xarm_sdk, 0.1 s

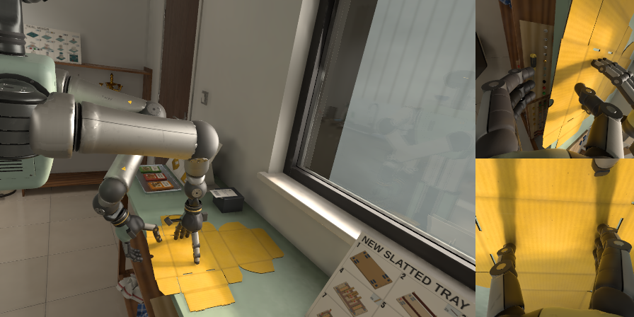R 530 2 18, 1 0 -100, 0 100 0, 126, tips 0 -76 145, 23 74 147, 0 74 147, -23 74 147. L 395 50 15, 58 -1 -81, 81 0 58, 65, tips 0 43 145, 23 -40 147, 0 -40 147, -23 -41 147. Base. Camera 145 -817 669, 52 80 -31, 85 -50 15
right.set_servo_cartesian([529.7, 2.4, 17.8, 179.7, 0.4, -179.8])
right.set_gripper_position(850)
right.move_thumb(0.0, -76.0, 145.0)
right.move_index(23.0, 74.2, 146.8)
right.move_middle(0.0, 74.3, 147.2)
right.move_ring(-23.0, 74.3, 146.8)
left.set_servo_cartesian([394.8, 49.6, 14.8, 144.2, 0.3, 89.9])
left.set_gripper_position(440)
left.move_thumb(0.0, 42.6, 145.2)
left.move_index(23.0, -40.4, 146.7)
left.move_middle(0.0, -40.4, 146.7)
left.move_ring(-23.0, -40.6, 146.7)
base.move(0.0, 0.0, 0.0)

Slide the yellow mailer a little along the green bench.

right.set_servo_cartesian([526.7, 4.1, 13.9, 179.7, 0.4, -177.3])
right.set_gripper_position(793)
right.move_thumb(0.0, -71.9, 147.0)
right.move_index(23.0, 73.6, 146.5)
right.move_middle(0.0, 73.3, 147.1)
right.move_ring(-23.0, 73.5, 147.2)
left.set_servo_cartesian([395.0, 49.8, 14.7, 144.3, 0.3, 89.9])
left.set_gripper_position(447)
left.move_thumb(0.0, 43.0, 145.2)
left.move_index(23.0, -40.4, 147.0)
left.move_middle(0.0, -40.4, 147.0)
left.move_ring(-23.0, -40.4, 147.0)
